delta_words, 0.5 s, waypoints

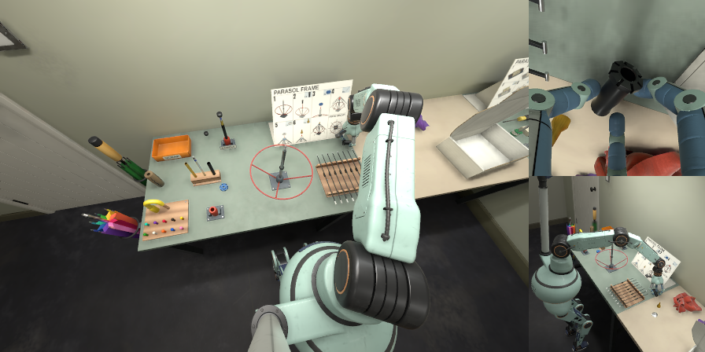R 458 753 604, 26 96 -1, 0 1 100, 37, tips 0 -27 146, 23 13 147, -23 14 146. Base. Camera 774, 0 89 46, 100 0 0

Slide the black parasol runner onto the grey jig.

R right 1 down 1 close 12t500501500i495497500m507496500 B500500500
